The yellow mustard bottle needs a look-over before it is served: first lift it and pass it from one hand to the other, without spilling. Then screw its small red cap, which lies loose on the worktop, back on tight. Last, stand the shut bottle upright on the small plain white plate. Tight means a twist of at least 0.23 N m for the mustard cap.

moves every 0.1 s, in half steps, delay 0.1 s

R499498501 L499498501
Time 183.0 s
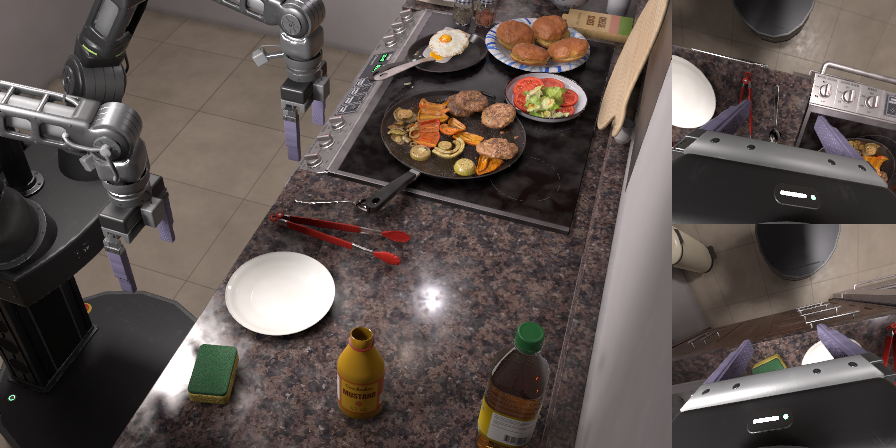C545 R420734459500600500537500593110e337654467 L484734541500600500537500593110e408660577

R499492501 L499492501
R499480501e500482500 L497480500e500482500
R499466501e500464500 L497466500e500464500
R497460500e501456499 L499460501e501456499
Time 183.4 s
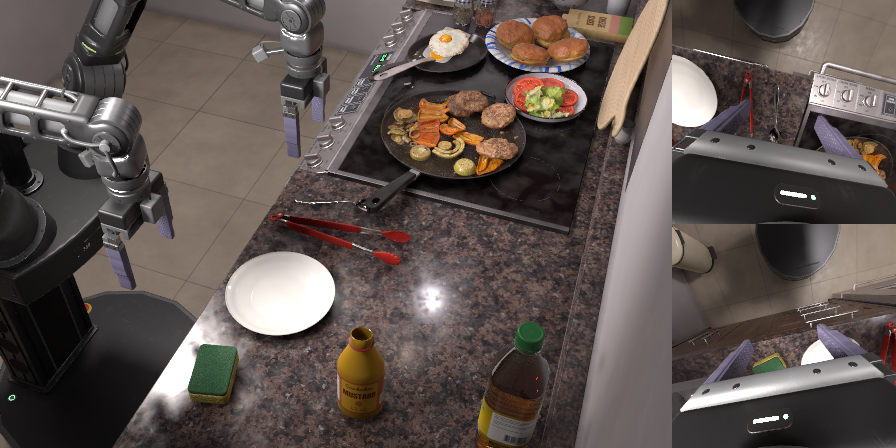C545 R421730459500600500537500593110e337650467 L484730541500600500537500593110e408656577

R497468500e503464500 L499468501e501466499
R499482501e503480500 L499482501e501482499
hold
R497498500
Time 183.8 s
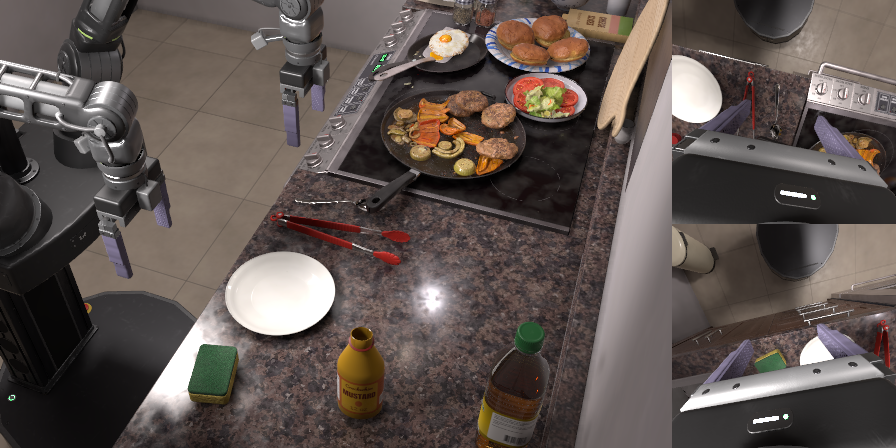C545 R421726459500600500537500593110e337646467 L484726541500600500537500593110e408651577

hold
L497496500
hold
R507498493500498497500 L482498496496492504500
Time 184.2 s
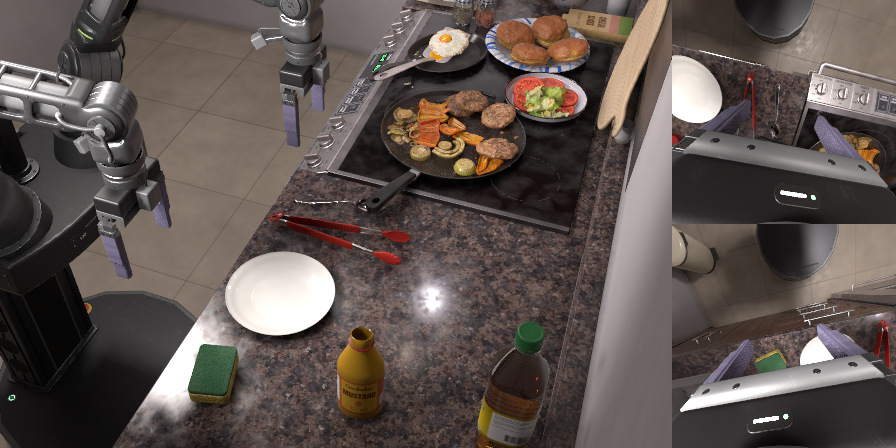C545 R420726459500600500537500593110e337646467 L484726541500600500537500593110e408651577

R518496479499498493500 L459500491493482510500
R531494463496496487500 L433502482486468517500
R542492451494494483500 L409502475480456523500
R550492446496492482500 L396502469479450527500
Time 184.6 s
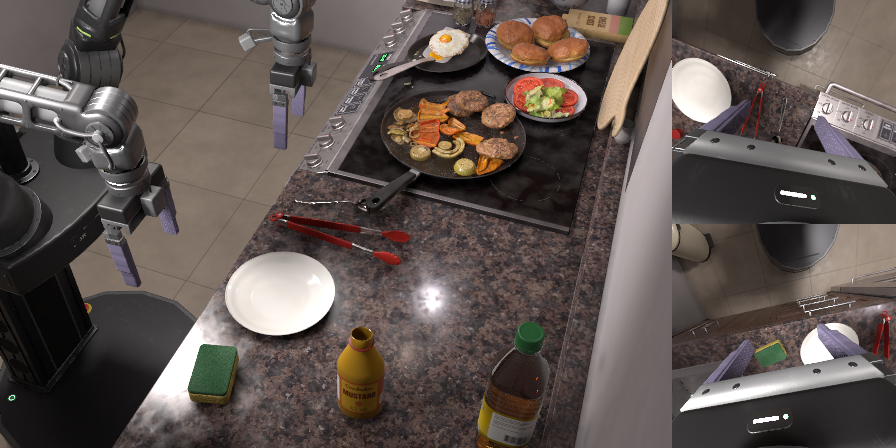C545 R427725451508600498534499594110e339646466 L470726537490599489514512598110e403648583

R550492443496492482500 L394502469478448529500
R552492441496492479500 L396502469476450530500
R552492444496492479500 L398500470476450530500
R552494447494494480500 L406500464476450530500
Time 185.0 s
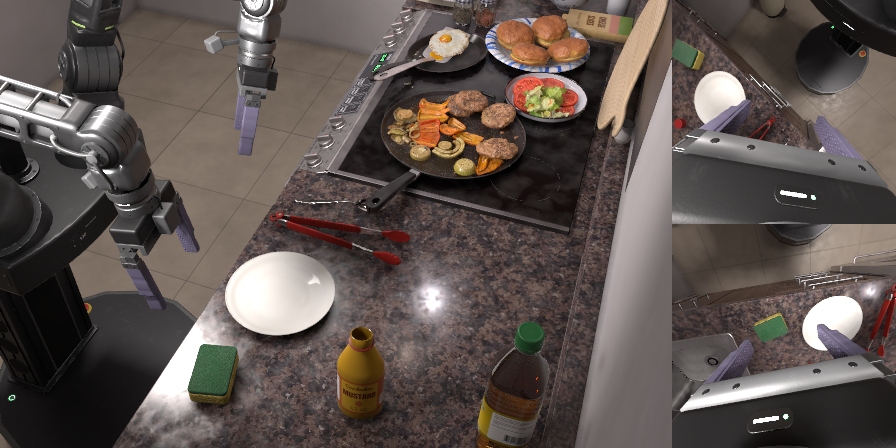C545 R439723439523597496527497596110e343647464 L448727530478591466472527592110e393645597

R555496450494494480500 L419500460478448529500
R560498456494492480500 L450500451479448530500
R563502461494492480500 L484500439476450530500
R568506468496492479500 L522500429476450530500
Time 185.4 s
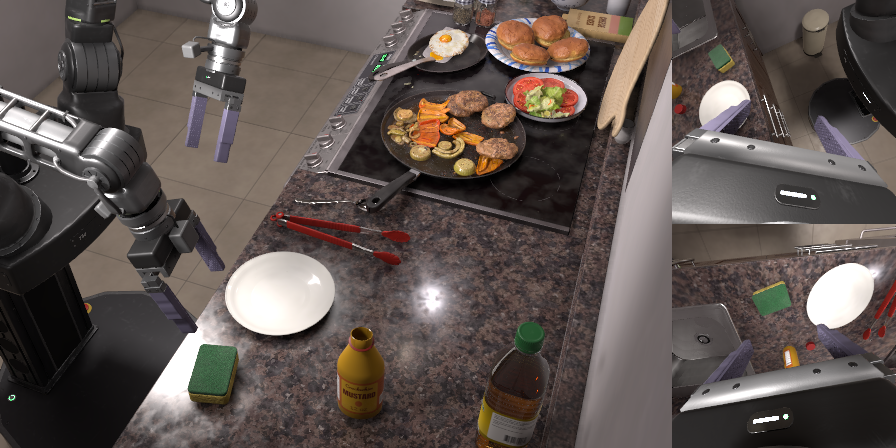C545 R452723428536593494522498598110e349650461 L437728518477578442433530568110e388646605

R570510474496492479500 L549500422478448529500
R575510478496492479500 L563502416479448527500
R573512479494494480500 L567502414478448526500
R572512481494494480500 L568502416476448527500
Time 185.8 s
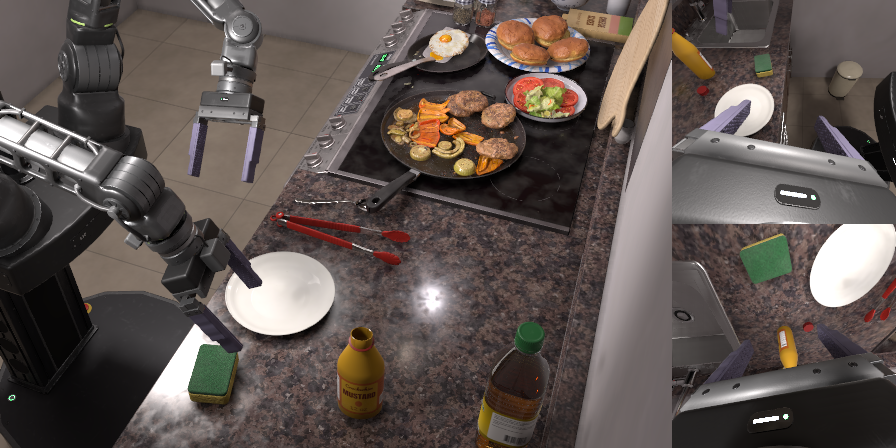C545 R469726422550587494516498599110e357654458 L449728500488564424408521532110e395646595

R572510484496492479500 L568500419476448527500
R565508485496494482500 L563500430479454521500
R552506487497496486500 L550500443483462517500e521508459
R537504491497496489500 L536500460487472513500
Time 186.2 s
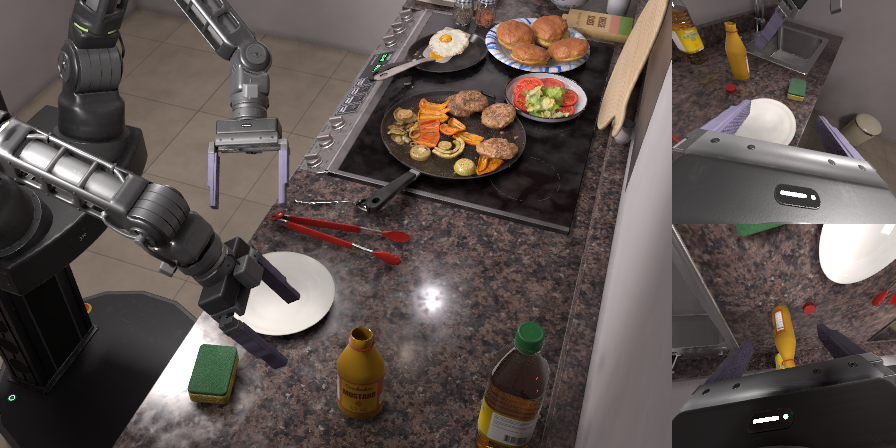C545 R483728418560580494511500599110e365659454 L462729484505551414400505497110e402648585

R523502494497496492500 L522500474492482509500
R511500500500498494500 L513498487494490503500
R504498501 L506498494497494500500
L501498499
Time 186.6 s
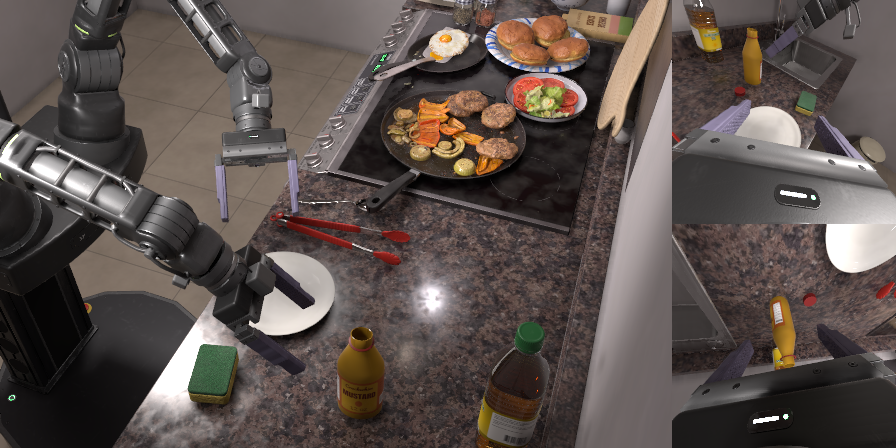C545 R487729417564577494509500600110e366661453 L466729480511548413401500488110e403648582

hold
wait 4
R499496504 L497496503
hold
R497496503 L497498503
